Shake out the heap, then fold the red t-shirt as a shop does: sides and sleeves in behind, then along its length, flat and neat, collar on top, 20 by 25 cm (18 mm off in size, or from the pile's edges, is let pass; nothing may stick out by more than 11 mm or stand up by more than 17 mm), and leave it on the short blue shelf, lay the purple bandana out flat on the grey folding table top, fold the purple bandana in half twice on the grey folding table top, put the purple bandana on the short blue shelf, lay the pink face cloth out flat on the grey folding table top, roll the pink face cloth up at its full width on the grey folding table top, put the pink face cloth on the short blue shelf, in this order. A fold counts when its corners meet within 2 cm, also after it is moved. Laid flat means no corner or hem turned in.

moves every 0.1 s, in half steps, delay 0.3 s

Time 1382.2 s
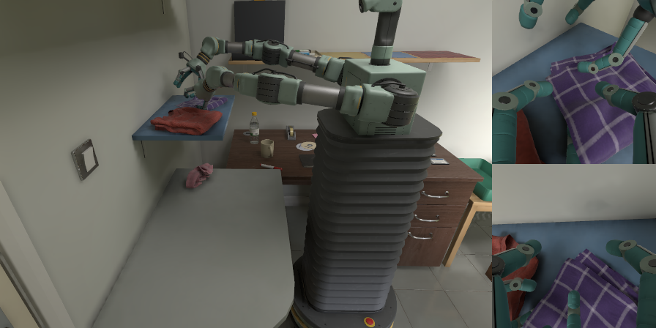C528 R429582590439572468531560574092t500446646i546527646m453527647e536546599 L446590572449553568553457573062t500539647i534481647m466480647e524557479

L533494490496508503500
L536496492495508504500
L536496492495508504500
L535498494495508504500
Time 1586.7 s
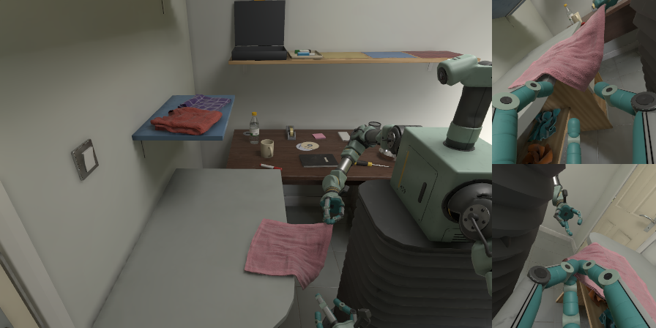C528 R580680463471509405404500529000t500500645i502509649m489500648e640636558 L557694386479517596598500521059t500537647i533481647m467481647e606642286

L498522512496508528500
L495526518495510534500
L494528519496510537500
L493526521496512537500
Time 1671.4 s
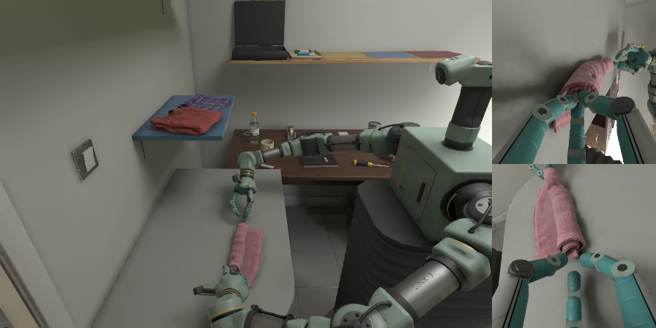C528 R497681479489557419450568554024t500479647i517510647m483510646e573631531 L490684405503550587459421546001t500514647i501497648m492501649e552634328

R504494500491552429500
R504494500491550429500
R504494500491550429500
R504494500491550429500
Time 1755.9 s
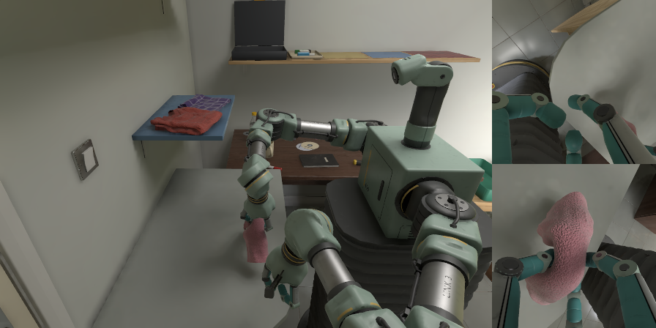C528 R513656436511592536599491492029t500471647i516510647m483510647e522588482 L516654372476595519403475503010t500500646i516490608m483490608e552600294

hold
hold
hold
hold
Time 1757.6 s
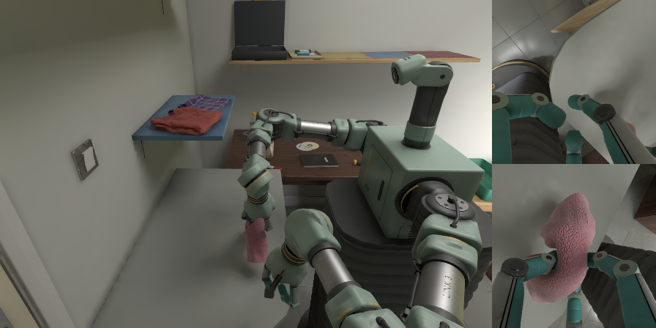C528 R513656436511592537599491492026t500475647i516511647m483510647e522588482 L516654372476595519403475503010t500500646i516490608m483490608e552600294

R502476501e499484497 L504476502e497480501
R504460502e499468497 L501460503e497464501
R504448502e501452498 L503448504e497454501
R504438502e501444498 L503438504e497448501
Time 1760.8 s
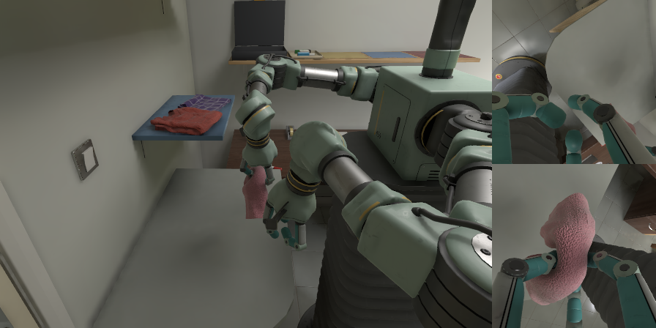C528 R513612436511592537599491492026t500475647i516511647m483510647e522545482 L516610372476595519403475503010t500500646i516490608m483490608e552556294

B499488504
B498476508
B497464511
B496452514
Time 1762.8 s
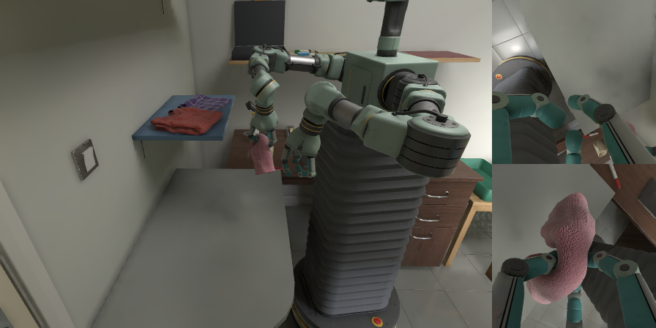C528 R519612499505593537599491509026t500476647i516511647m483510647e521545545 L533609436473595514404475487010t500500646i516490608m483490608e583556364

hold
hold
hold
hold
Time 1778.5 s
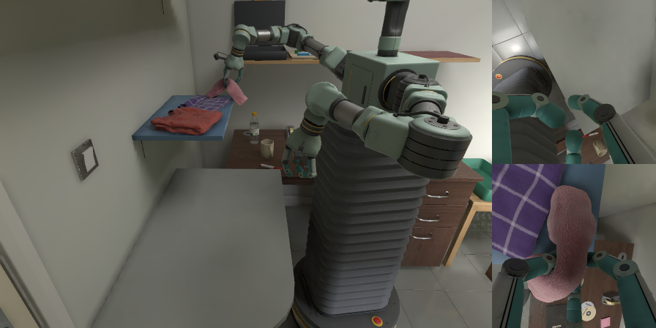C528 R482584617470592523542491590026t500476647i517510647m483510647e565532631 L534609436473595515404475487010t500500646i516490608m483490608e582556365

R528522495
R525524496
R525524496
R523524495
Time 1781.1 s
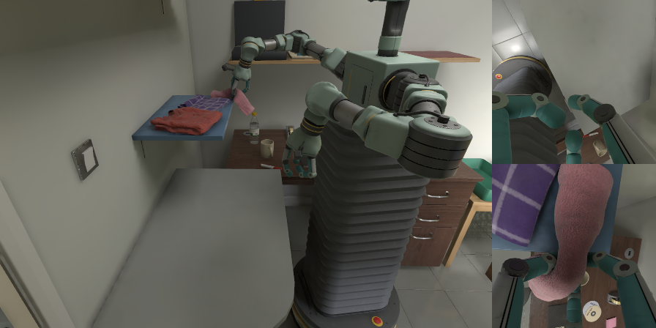C528 R490596616470592523543492590026t500476647i517510647m483510647e570539636 L534609436473595515404475487010t500500646i516490608m483490608e582556365

R477496504
R479498505
R479498505
R479498505
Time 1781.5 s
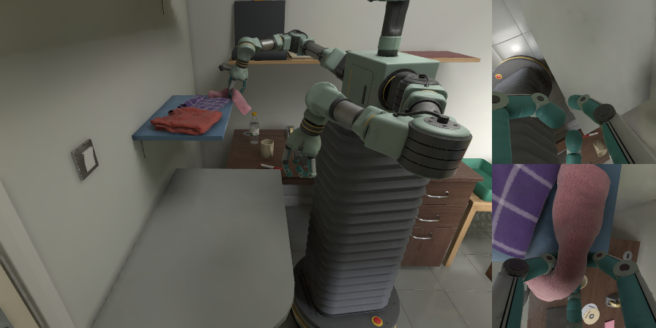C528 R486596617469592523542491590026t500476647i517510647m483510647e568539634 L534609436473595515404475487010t500500646i516490608m483490608e582556365

R477496505
R478498506
R478496506500498500500
R479496505
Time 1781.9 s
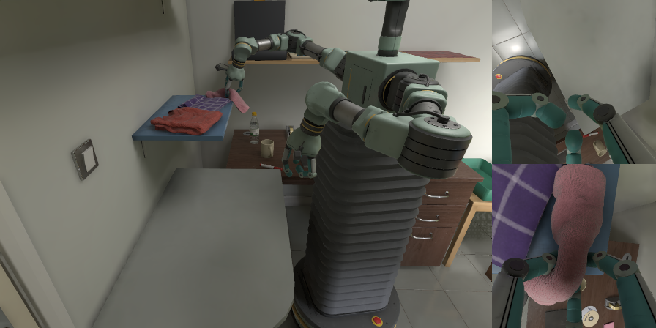C528 R482596618469592523542491590026t500476647i517510647m483510647e565538632 L534609436473595515404475487010t500500646i516490608m483490608e582556365

R477496504
R477498504
R477498504
R477496504
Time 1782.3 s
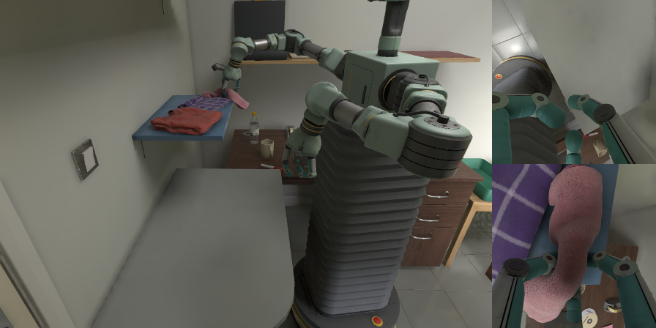C528 R478596619469592523541491591026t500476647i517510647m483510647e562538630 L534609436473595515404475487010t500500646i516490608m483490608e582556365

R479498505
R478498506
R479498505
R482496504502498501500
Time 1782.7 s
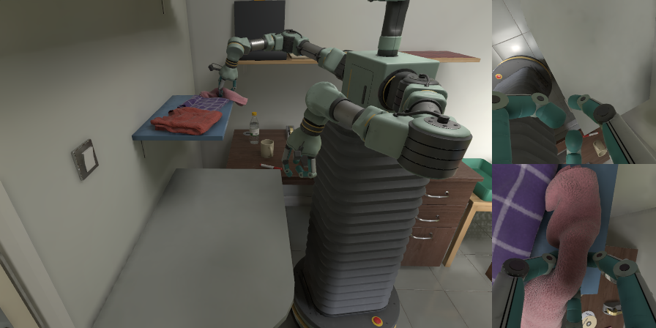C528 R473596620469592523541491591026t500476647i517510647m483510647e559538628 L534609436473595515404475487010t500500646i516490608m483490608e582556365

R487496502
hold
R500496500500500500500
hold
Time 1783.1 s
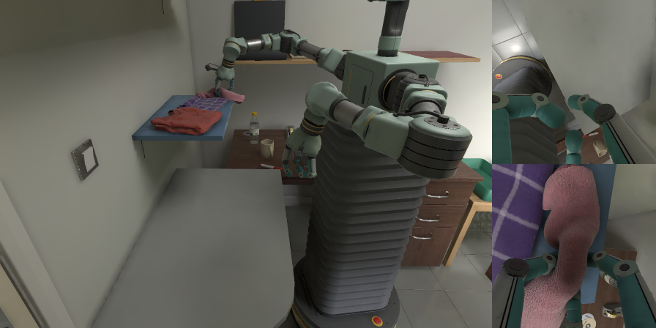C528 R469596621469592523541491591026t500476647i517510647m483510647e556538626 L534609436473595515404475487010t500500646i516490608m483490608e582556365

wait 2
R500498500500502500500
R498500499500504500500
R496502500500508500500
R495502502499512502500
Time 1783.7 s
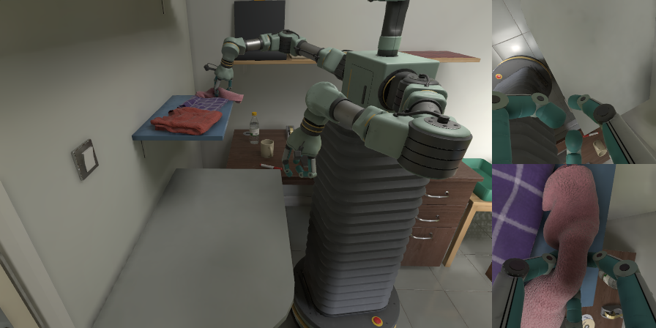C528 R468596621469592523540491591026t500476647i517510647m483510647e555538625 L534609436473595515404475487010t500500646i516490608m483490608e583556365

R495502502499512502500
R492500502499512502500
R487500502
R485498503
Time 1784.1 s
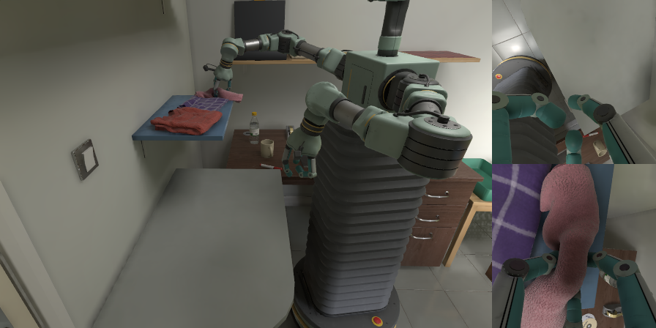C528 R468597621470592524543491590026t500476647i517510647m483510647e554538624 L534609436473595515404475487010t500500646i516490608m483490608e583556365

R482498504500502500500
R480498503
R480498503500502500500
R480500503
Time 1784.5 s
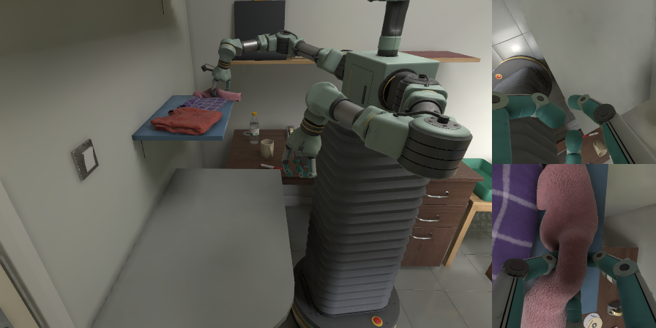C528 R465597622471592525549491587026t500476647i517510647m483510647e552538623 L534609436473595515404475487010t500500646i516490608m483490608e582556365

R481498506
R481498506
R484498505500502500500
R487498502
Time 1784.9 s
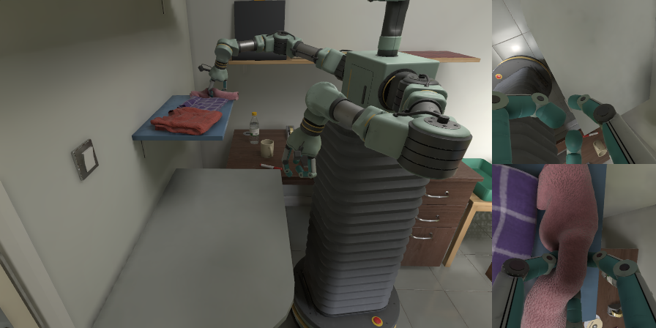C528 R462597622471592525549491587026t500476647i517510647m483510647e548538620 L534609436473595515404475487010t500500646i516490608m483490608e582556365

hold
R500496500
hold
hold
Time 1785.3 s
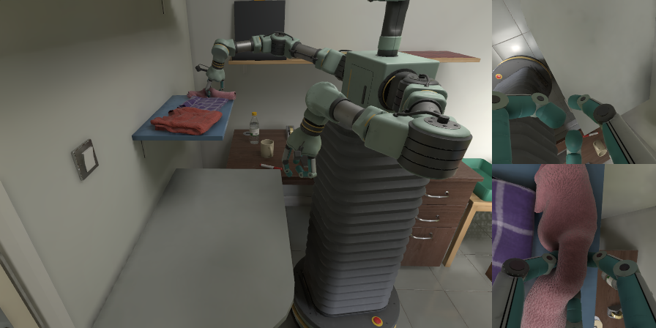C528 R458598623472592526550491586026t500476647i517510647m483510647e545539617 L534609436473595515404475487010t500500646i516490608m483490608e583556365

R500496500501500503500
R496496500
R488496500503498504500
R484496500
R481498501503498504500
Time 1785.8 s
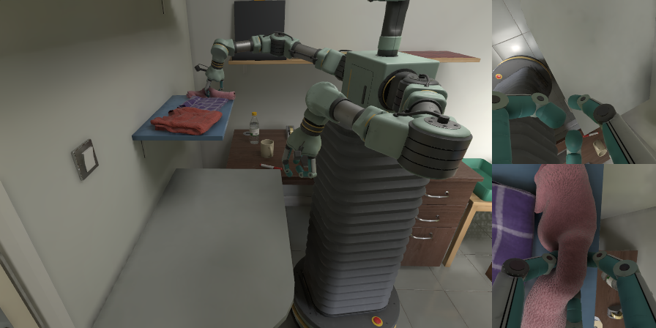C528 R457597623471592526550491586026t500476647i517510647m483510647e545539616 L534609436473595515404475487010t500500646i516490608m483490608e583556365

R479498500503498504500
R481498501502498505500
R481496501502498505500
R481496501502498505500
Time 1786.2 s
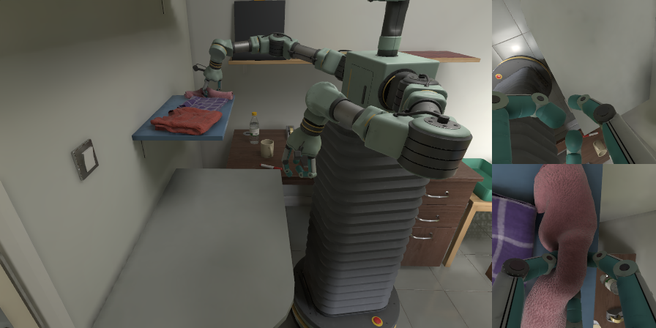C528 R455597624470592527549491586026t500476647i517510647m483510647e543540615 L534609436473595515404475487010t500500646i516490608m483490608e583556365

R481496501
R481496501503498504500
R481496501503498504500
R479496500502498505500
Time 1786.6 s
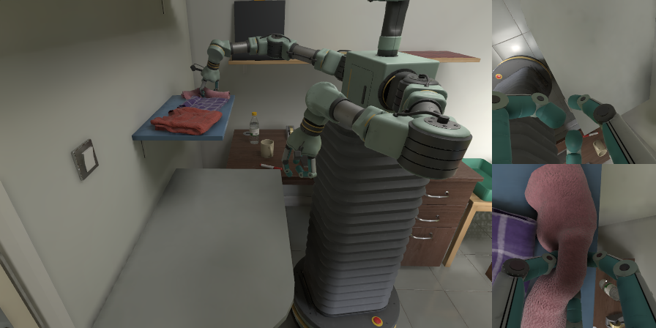C528 R451597624467590527549492587026t500476647i517510647m483510647e541541613 L534609436473595515404475487010t500500646i516490608m483490608e583556365

R481496501502498505500
R481496501503498504500
R481496501503498504500
R482496499503496504500
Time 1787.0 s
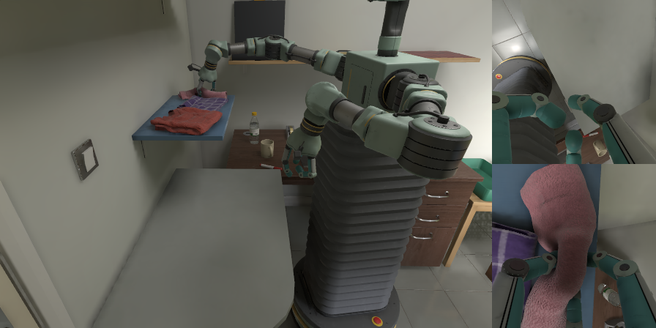C528 R446597624465589528548492588026t500476647i517510647m483510647e539542610 L534609436473595515404475487010t500500646i516490608m483490608e583556365

R484496500
R494498499501494503500
R505498496500492500500
R516498495498490499500
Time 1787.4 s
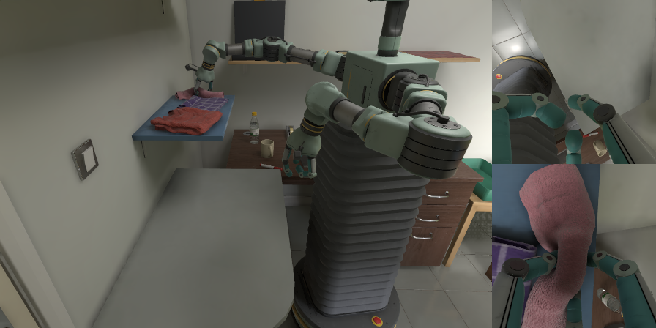C528 R442597625463588528547492588026t500476647i517510647m483510647e536543606 L534609436473595515404475487010t500500646i516490608m483490608e583556365

R522496494499488497500
R521496495499490497500
R516498495499492497500
R511498497
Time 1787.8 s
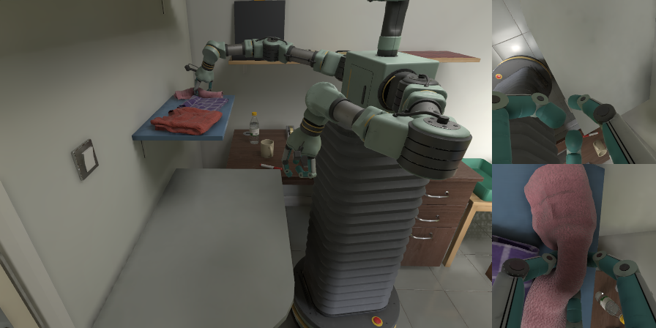C528 R442597624461588526542492590026t500476647i517510647m483510647e536543607 L534609436473595515404475487010t500500646i516490608m483490608e583556365

hold
hold
hold
hold
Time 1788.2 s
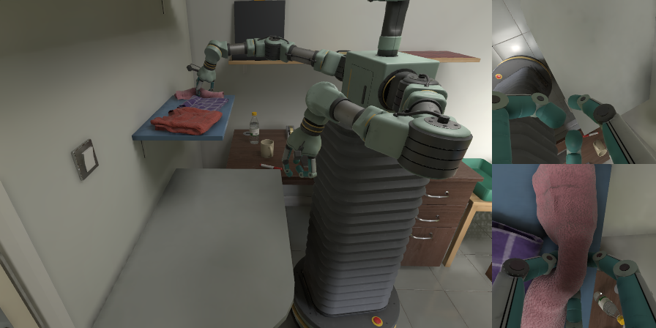C528 R444597624461589524538492592026t500476647i517510647m483510647e538543609 L534609436473595515404475487010t500500646i516490608m483490608e583556365

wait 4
R504494500t500494499i510505499m492504500
R504492500t500484499i519511499m484509500
R506488501t500473498i529516498m478512500
R506486501t500479500i521511500m481511500
R506486501t500490500i510505500
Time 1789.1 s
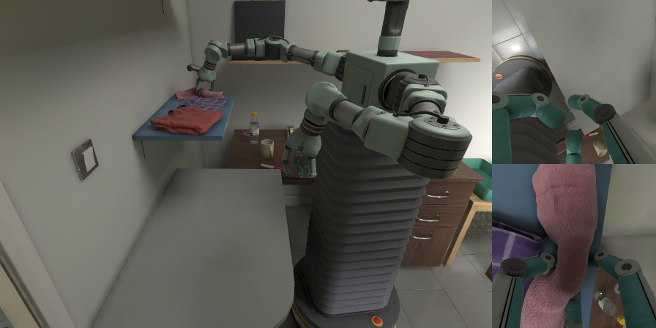C528 R444597624462589524538492592029t500475647i518511647m482511647e538543610 L534609436473595515404475487010t500500646i516490608m483490608e583556365

R504486502t500499501i501501501m492505500
R504486502m497502500
R504484500m499500500
R504482500
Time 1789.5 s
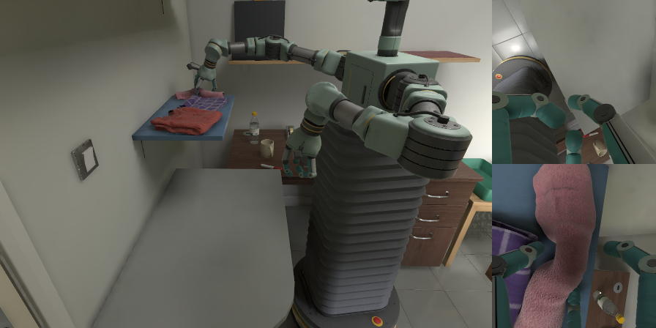C528 R445595624462589524538492592082t500450646i544525646m459524647e539542610 L534609436473595515404475487010t500500646i516490608m483490608e583556365

R507482499
R506480501
R507480499
R507478499
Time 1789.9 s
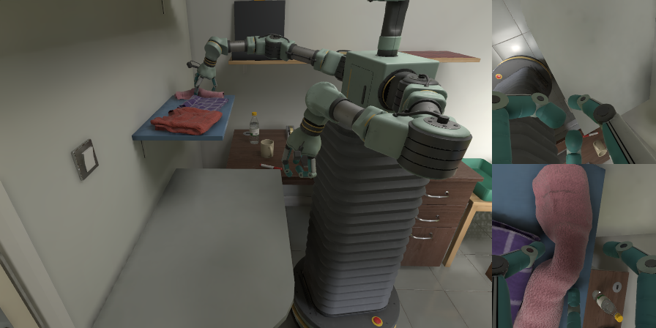C528 R445593624462589524538492592082t500451647i542525647m457525647e539541610 L534609436473595515404475487010t500500646i516490608m483490608e583556365

R507478499
R507476499
R510474499
R510470499
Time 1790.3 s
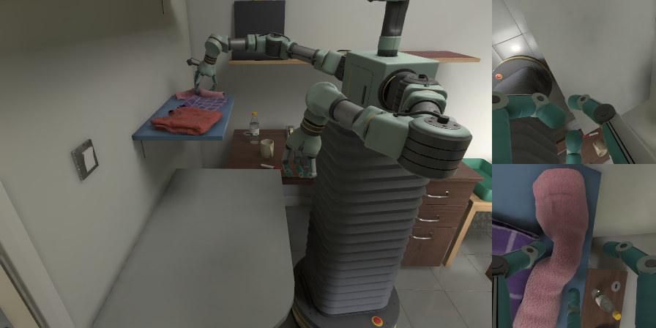C528 R445590624462589524538492592082t500451647i542525647m457525647e539539610 L534609436473595515404475487010t500500646i516490608m483490608e583556365

R513468498
R514466499
R515464497
R517462498
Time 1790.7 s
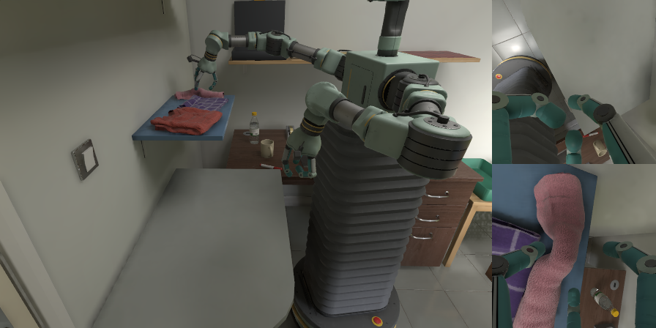C528 R446587624461589524538492592082t500451647i542525647m457525647e540537610 L534609436473595515404475487010t500500646i516490608m483490608e583556365

R519462499
R517466498
R517472498
R513480498
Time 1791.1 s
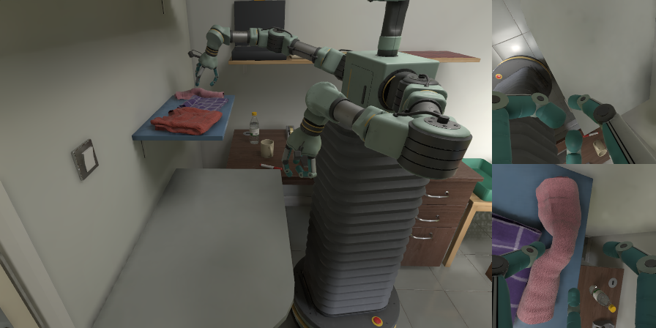C528 R448581624461589524538492592082t500451647i542525647m457525647e541534611 L534609436473595515404475487010t500500646i516490608m483490608e583556365

hold
hold
R503496499
hold
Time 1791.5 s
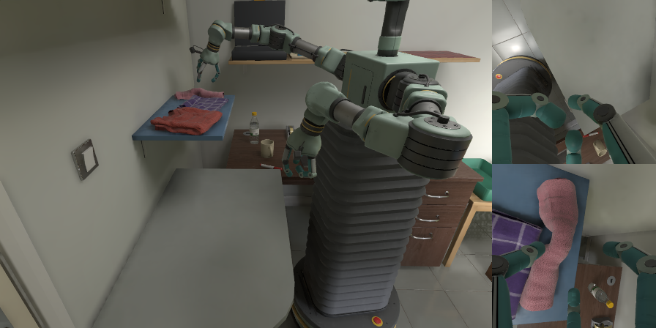C528 R450577624461589524538492592082t500451647i542525647m457525647e543532612 L534609436473595515404475487010t500500646i516490608m483490608e583556365

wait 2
R505494498501498503500
R508492498502498508500
R513486498505496516500
R517484498505494523500
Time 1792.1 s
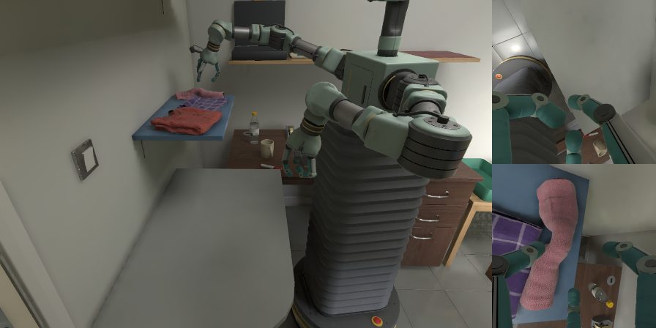C528 R450576624462589524538492592082t500451647i542525647m457525647e543531612 L534609436473595515404475487010t500500646i516490608m483490608e583556365

R518480496506494526500
R518480496507494529500
R516480495507494529500
R516482495507492529500
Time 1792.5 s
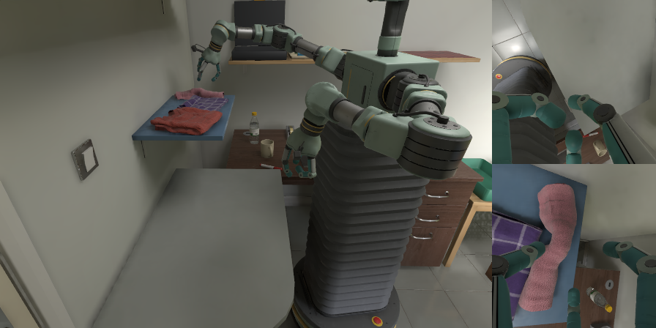C528 R451575624457586525537492592082t500451647i542525647m457525647e548531617 L534609436473595515404475487010t500500646i516490608m483490608e583556365

R516480495506492526500
R516480495506494526500
R519480494506494526500
R516482495506494526500
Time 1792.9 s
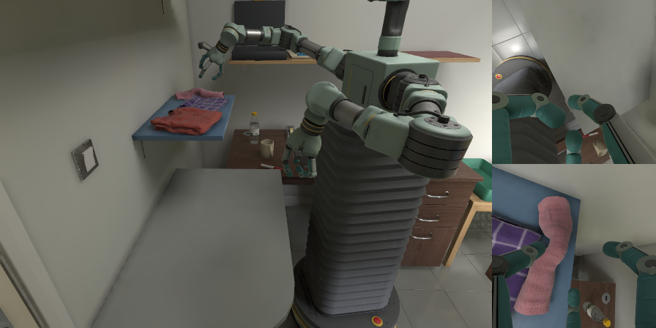C528 R453572623440576527535494594082t500451647i542525647m457525647e557534625 L534609436473595515404475487010t500500646i516490608m483490608e583556365

R516484495505494523500
R511486497504496518500
R508490498502498513500
hold
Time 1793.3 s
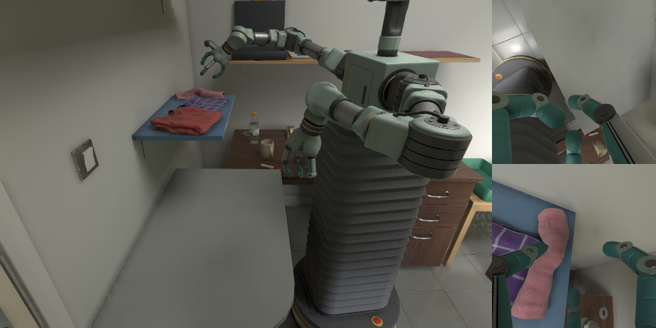C528 R455569623429565527532496595082t500451647i542525647m457525647e563537631 L534609436473595515404475487010t500500646i516490608m483490608e582556365

hold
hold
hold
hold
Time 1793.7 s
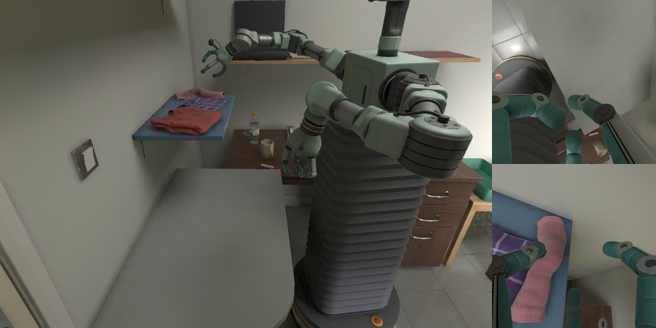C528 R456567622423558527531497595082t500451647i542525647m457525647e567539634 L534609436473595515404475487010t500500646i516490608m483490608e582556365

R498498499503498499500t500491500i507504500m493504500
R492498498505498496500t500483500i515508500m486508500
R480498498507496495500t500476500i521512500m480512500e473482478
R474496497510496494500t500475499i519511500m481511500
R470496497513496493500t500485500i515509499m485509499
R468494496514496492500t500493500
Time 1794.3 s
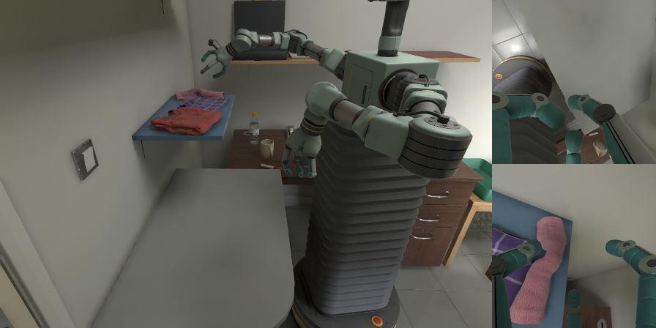C528 R455567622423558527530496595097t500442647i549528647m451528647e566539633 L534609436473595515404475487010t500500646i516490608m483490608e582556365

R467496498512496491500t500498500
R467498498512496491500
R469498499514496492500
R469500499515494490500
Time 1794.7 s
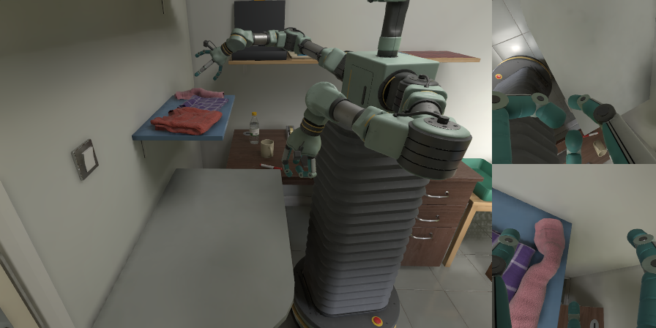C528 R450567622425559529528488595142t500419647i570541647m430540646e561536629 L534609436473595515404475487010t500500646i516490608m483490608e582556365

R469500499515494490500
R469500499515494490500
R469500499516494491500
R469500499517494489500
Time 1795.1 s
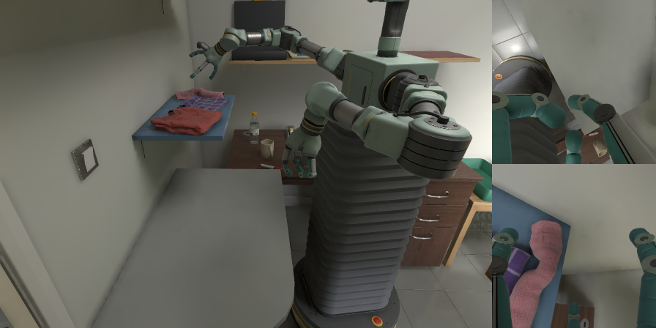C528 R445567622427561531525481595142t500418647i571541646m429541646e555534624 L534609436473595515404475487010t500500646i516490608m483490608e582556365

R469500499517494489500
R470500497518494487500
R471502498518494487500
R476504498518494487500
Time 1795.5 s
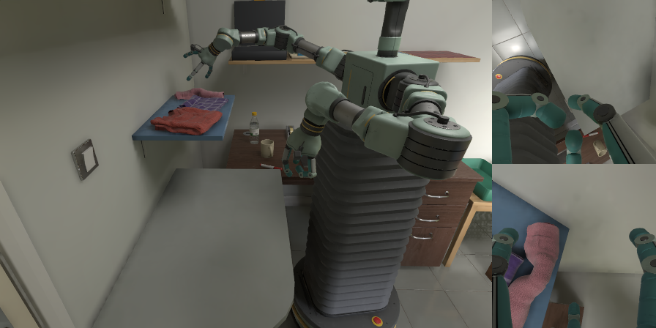C528 R438568623430563535519470593142t500418647i571541646m429541646e549533618 L534609436473595515404475487010t500500646i516490608m483490608e582556365

R478506499514496492500
R479512500508498493500
R481518501
R484524500502502496500
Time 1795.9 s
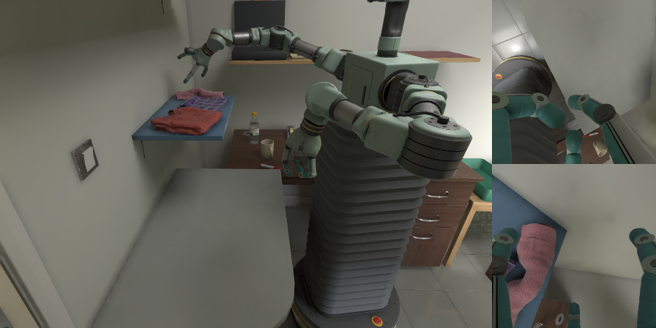C528 R433569623433564538514460591142t500418647i571541646m429541646e542532610 L534609436473595515404475487010t500500646i516490608m483490608e583556365

R487528500499504497500
R489528499
R491528500
R496530500498502499500
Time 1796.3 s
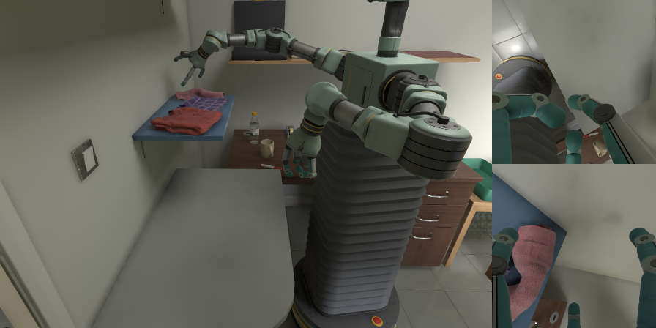C528 R429572623436565541511455589142t500418647i571541646m429541646e538534605 L534609436473595515404475487010t500500646i516490608m483490608e583556365

R497532501
R500532500498502499500
R501532498
R503532499
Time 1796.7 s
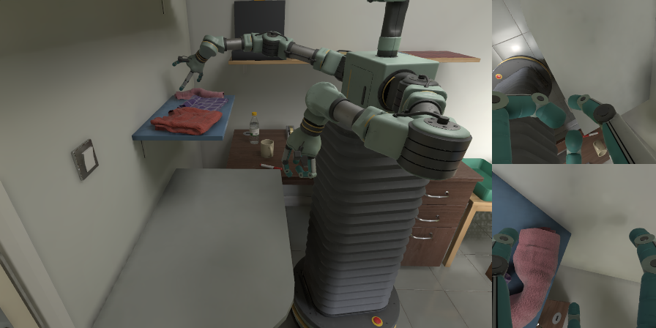C528 R427577623437566542512455589142t500418647i571541646m429541646e535538602 L534609436473595515404475487010t500500646i516490608m483490608e583556365

R503530499
R504530500
R504526500
R505520498
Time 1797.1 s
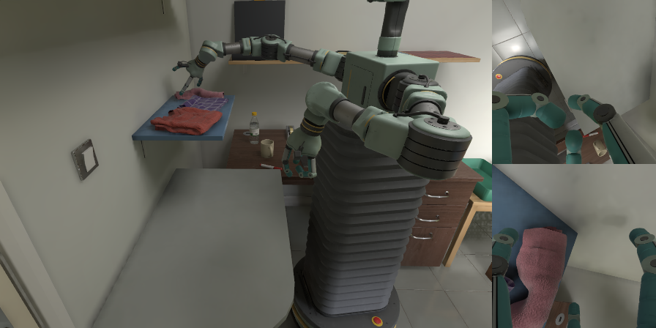C528 R426583623438567542512456589142t500418647i571541646m429541646e534541602 L534609436473595515404475487010t500500646i516490608m483490608e583556365

R505512498
hold
hold
hold
